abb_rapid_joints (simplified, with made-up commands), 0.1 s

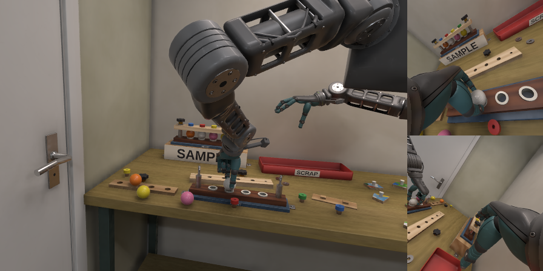R joints -44 31 25 139 83 -44 -47, 356 -263 1097, 38 32 -87, 67 55 50, 96, tips 15 -12 123, 21 106 124, 4 106 125, -13 107 122. L joints 48 63 -98 123 14 -37 53, 355 153 921, -1 -1 -100, -77 63 0, 22, tips 16 -21 124, 15 -72 125, 6 -45 63, -10 -43 56. Torso joints 526. Base. Camera -126 874 1263, 63 -75 -22, -76 -65 6
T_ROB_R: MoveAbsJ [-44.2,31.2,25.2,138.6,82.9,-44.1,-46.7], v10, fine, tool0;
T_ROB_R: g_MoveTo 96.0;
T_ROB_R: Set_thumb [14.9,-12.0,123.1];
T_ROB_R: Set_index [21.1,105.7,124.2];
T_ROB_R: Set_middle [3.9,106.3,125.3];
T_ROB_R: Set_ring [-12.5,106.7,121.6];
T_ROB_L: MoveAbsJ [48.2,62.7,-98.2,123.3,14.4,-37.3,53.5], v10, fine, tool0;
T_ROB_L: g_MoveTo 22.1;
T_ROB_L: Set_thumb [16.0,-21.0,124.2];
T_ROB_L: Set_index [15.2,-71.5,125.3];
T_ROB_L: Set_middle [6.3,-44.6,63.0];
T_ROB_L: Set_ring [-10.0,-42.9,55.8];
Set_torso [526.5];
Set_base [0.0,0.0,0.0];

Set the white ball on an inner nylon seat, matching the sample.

T_ROB_L: MoveAbsJ [48.0,62.6,-98.1,123.1,14.1,-37.3,53.6], v20, fine, tool0;
T_ROB_L: g_MoveTo 8.2;
T_ROB_L: Set_thumb [15.4,-22.9,123.7];
T_ROB_L: Set_index [15.1,-69.6,124.8];
T_ROB_L: Set_middle [6.3,-44.6,62.9];
T_ROB_L: Set_ring [-10.5,-42.4,56.4];
Set_base [-0.1,-0.1,0.0];
